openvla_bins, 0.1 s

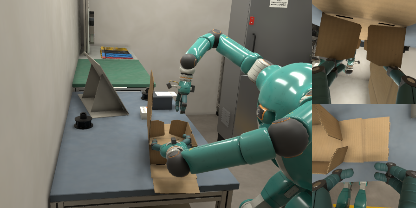R 111 41 1447, -15 98 13, -8 -14 99, 42, tips 0 -30 130, 12 29 131, -12 29 131. L 51 132 1130, -6 -16 98, -100 7 -5, 91, tips 0 54 146, 12 -54 146, -12 -54 147. Base. Camera 566, 5 -95 -31

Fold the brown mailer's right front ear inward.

120 140 130 129 129 126 85 128 128 128 128 128 128 128 128 128 128 128 128 128 128 128 185 128 128 128 128 128 128 128 128 128 128 128 128
